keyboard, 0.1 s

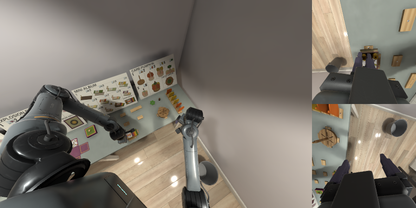R 183 698 180, 0 100 0, 79 0 -62, 94. L -243 883 130, 0 100 0, -21 0 98, 14. Base. Camera 924, 0 90 44, 100 0 0

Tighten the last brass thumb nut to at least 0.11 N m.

L> e12 x7
